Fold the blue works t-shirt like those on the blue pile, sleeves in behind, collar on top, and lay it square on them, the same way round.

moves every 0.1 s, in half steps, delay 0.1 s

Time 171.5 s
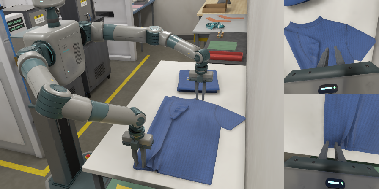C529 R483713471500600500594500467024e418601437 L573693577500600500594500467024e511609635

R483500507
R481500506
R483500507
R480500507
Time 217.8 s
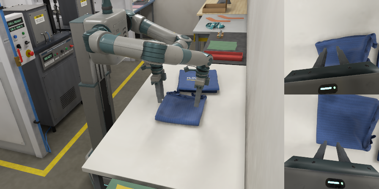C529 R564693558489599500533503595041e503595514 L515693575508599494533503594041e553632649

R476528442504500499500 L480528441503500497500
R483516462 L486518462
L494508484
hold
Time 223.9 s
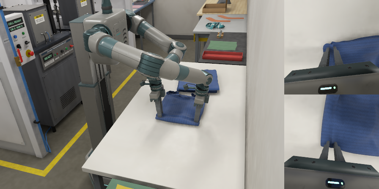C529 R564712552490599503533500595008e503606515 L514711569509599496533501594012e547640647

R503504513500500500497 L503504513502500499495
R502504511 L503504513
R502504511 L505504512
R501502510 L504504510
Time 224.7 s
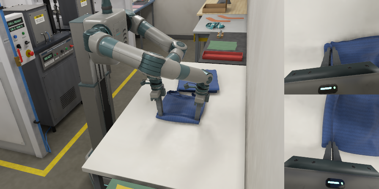C529 R564712554490599503533500595004e504606516 L515711571510599496533501594008e549640648

R498504504500500500500
hold
hold
hold
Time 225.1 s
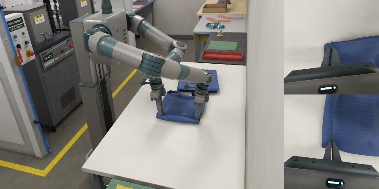C529 R564712554490599503533500594004e504606516 L515711571510599496533501594008e549640648

hold
R501488507 L502488509
R501472510 L503474513
R503458513 L503462516
R503452513 L503456516503500500500
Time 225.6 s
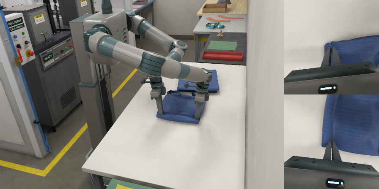C529 R565709555490599503533500595004e504605516 L516708572510599496533501594008e550639649

R505448514 L502452517
R503448516 L503448516
R505444517 L503446519
R506442519 L504444520
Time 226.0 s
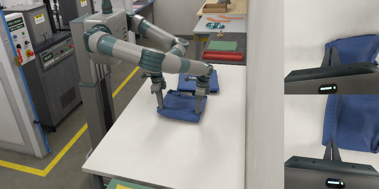C529 R566700557490599503533500594004e504600516 L516700575510599497533500594008e552634650

R507438523 L507440523
R508436525 L507438526
R508432527 L507434529e526454514
R508430530e512460514 L508430530e530430513
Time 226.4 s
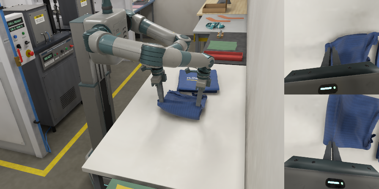C529 R567689561490599503533500594004e505594517 L517689579510599497533500594008e556628652

R511424533 L509424532e531428518
R511422533 L511420533e530432522
R509418535 L509418535e528416520
R509416535 L509416535e526412520
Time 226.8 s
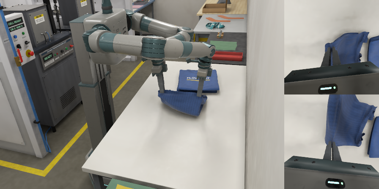C529 R569676567490599503533500594004e507586519 L519676584510599497533500594008e561615655

R508414533 L509414535e523420523
R509412535 L508412533e518432524
R511410533e510476518 L509412535e517416528
R508412533e510458523 L511412533e515408532
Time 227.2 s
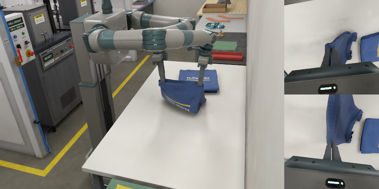C529 R571661572490599503533500595004e508578522 L521661589510599497533500594008e565600659

R508412533e510456526 L509412532
R509412532e508446530 L509412532
R508414530 L506414532e507436529
R507416529 L507416529e503416534
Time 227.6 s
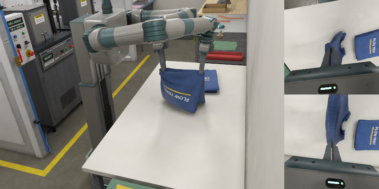C529 R573646577490599503533500594004e510570527 L523646595510599497533500594008e567587664

R505420527 L505420527e499416533
R503422524 L504424523e499430533
R501426520 L501426520e498450525
R503428519 L503428519
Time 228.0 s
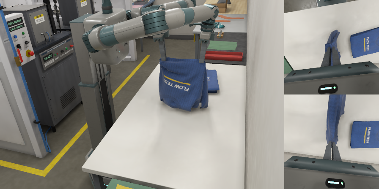C529 R574632581490599503533500595004e510563531 L524632599510599497533500594008e566573669

R500434516 L502432517
R500436516 L500438516e493450522
R499442514 L499440514e487436525
R499442514 L499444511e487440525
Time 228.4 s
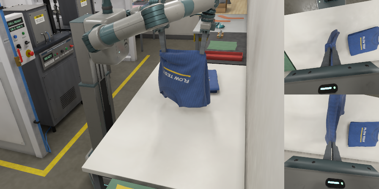C529 R574621584490599503533500595004e510557534 L525621601510599497533500594008e564564673

R499446511 L499446511
R498448510 L499450508
R499452508 L499452508
R498456510 L499456508
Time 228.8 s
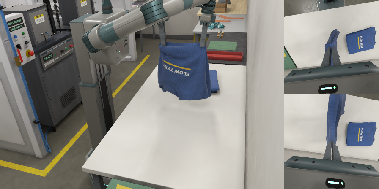C529 R574612585490599503533500594004e510553537 L525612602510599497533499594008e562557675

R498468507 L498468507
hold
L497494503
hold
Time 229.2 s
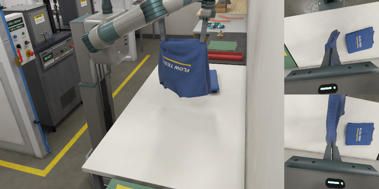C529 R574608586490599503533500595004e510552538 L525608603510599497533500594008e562554676

hold
hold
hold
hold
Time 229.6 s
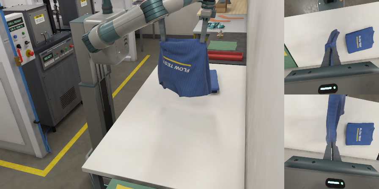C529 R574609586490599503533500595004e510552538 L525608603510599497533499594008e562554676

hold
L497498503
hold
hold
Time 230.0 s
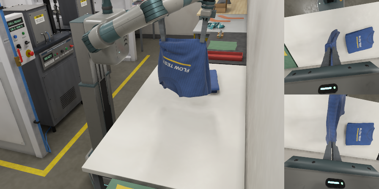C529 R574609586490599503533500595004e510552538 L525608603510599497533499594008e562554676

hold
hold
hold
hold
hold
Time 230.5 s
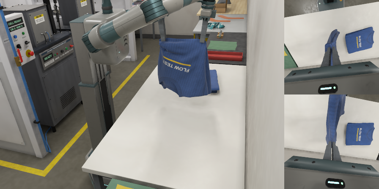C529 R574609586490599503533500595004e510552538 L525608603510599497533499594008e562554676

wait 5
R493498495502508499500 L499498511500508500500
R489498491502516499500 L500498518500516500500
R484498488502522499500 L501498526500522500500
R482498489500524500500 L501498526500522500500e509500532
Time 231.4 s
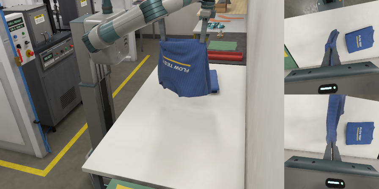C529 R574609584491599504538499593004e508552536 L525608605510599497538499592008e563555678

R482496489500524500500 L502498527500524500500e505486539
R481496487500526500500 L502498527500524500500e506490537
R478496487500526500500 L504498529500526500500e511504533
R477498486500528500500 L504498529500528500500
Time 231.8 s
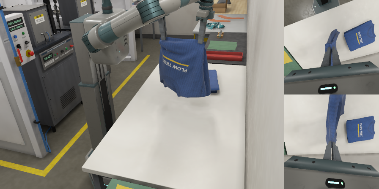C529 R571608582491599506551499586004e504550532 L526608609509599495551499586008e563553684

R477498486500528500500 L507498529500528500500
R474498486500530500500 L508498530500530500500
R470498487500532500500e474488480 L511498530500532500500
R468498488500534500500 L511498530500534500500
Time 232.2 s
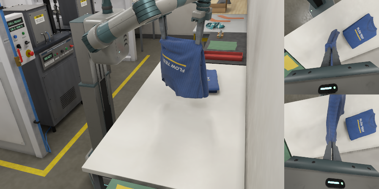C529 R567609579493599507565499576004e500549527 L527608614508599494565500576008e566557689

R464496489500536500500 L511498530500534500500
R463496488500536500500 L514498531500536500500
R460498487501538502500 L516498531501538502500e511516543
R458498489501538502500 L519498531501540502500e505502549
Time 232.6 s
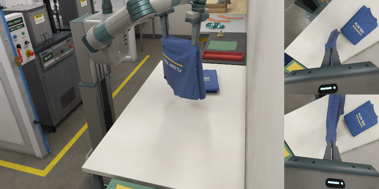C529 R561608577495600508580499560004e493547522 L530608619506599492580500560008e568561696

R455498491501542502500 L521498530500540500500e505504549
R451498495500542500500 L522498528500542500500e507518539
R448496498500544500500 L522498526500544500500
R448498498500544500500 L525498523500544500500
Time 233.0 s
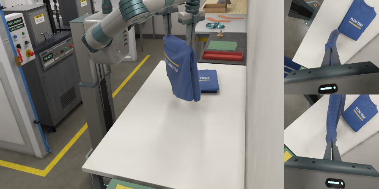C529 R553609575497599510592499538004e485544517 L534608624504599491592500538007e569562703

R448498501501546502500 L528498520500544500500e505514536
R446498502500546503500 L530498519500546500500e502506538
R443496508501546502500 L529496518500546500500e502508533
R443496510500546500500 L529498515500548500500
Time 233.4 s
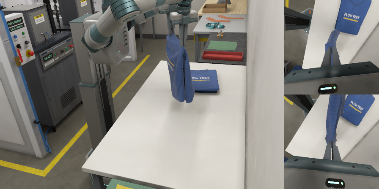C529 R544609574499599511599500511004e477542514 L539608627501599490599500511007e570564710

R442498513500546500500e457476493 L528498510500546500500e506522516
R444498515500546500500 L529500506500546500500e500506516
R445498519501546502500 L528498502500546500500e499500514
R446498520501546502500 L528498502500546500500
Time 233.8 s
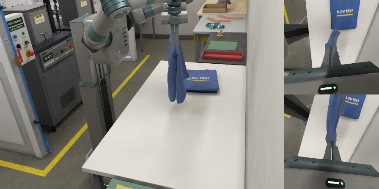C529 R535609576503599510599499483004e469537512 L544608628498599490599501483007e570566713

R447498525501544502500 L526498499499544498500
R450498525500544500500 L526498496499544498500e503508497
R453498528500542500500 L523498493500542500500e499494498
R453498528498542501500 L520498493500542500500e498492491
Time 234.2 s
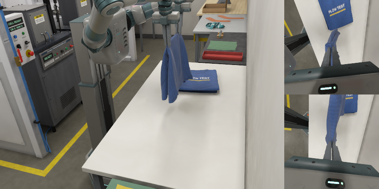C529 R526609580505599510590499457004e463532513 L549608628495599491590501457007e570567713

R457496530501540502500 L516498491500540500500e501502486
R460496530501538502500 L516498488499538498500e499496487
R464498529501536502500 L516498488499536498500e497488487
R465498530500534500500 L515498487499534498500e498490486
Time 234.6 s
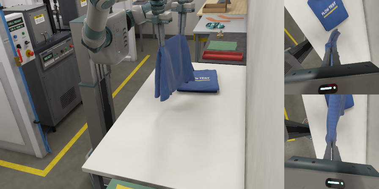C529 R519609585507599508577500437004e459527516 L553608626493599492577501437007e570566711

R468498530500534500500 L511498488500532500500
R470498532500532500500 L509498486500530500500
R473498529500530500500 L507498486500530500500e499496480
R474498528500528500500 L507498486499528498500e494482487
